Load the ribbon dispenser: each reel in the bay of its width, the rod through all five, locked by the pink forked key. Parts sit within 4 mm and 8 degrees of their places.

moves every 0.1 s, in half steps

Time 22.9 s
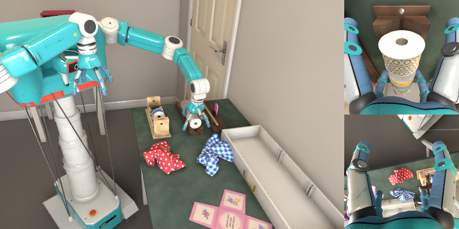C533 R429602452499600500570500572126t500427623i572500623m500572623r428500623e380569402 L526673509493597525448518417120t500588615i588500615m500454624r453500625e499599556

hold
L500496500
L499480501
L497458500
L493430499
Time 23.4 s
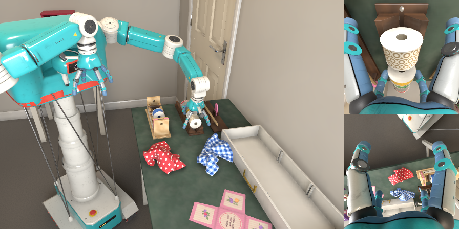C533 R429602452499600500570500572126t500427623i572500623m500572623r428500623e380569402 L526670509493597525448518417120t500588615i588500615m500454624r453500625e499597557

L486414495
L467420485
L446434473
L420458460
L400476449
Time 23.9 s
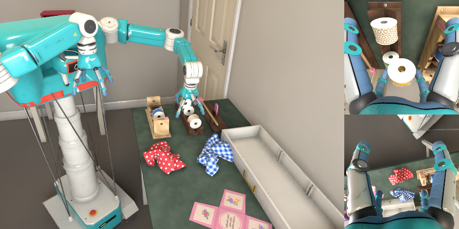C533 R429602452499600500570500572126t500427623i572500623m500572623r428500623e380569402 L515652503494597525448518417120t500588615i588500615m500454624r453500625e501589559

L391486446
L395488448
L414492457
L434500468
L460512481
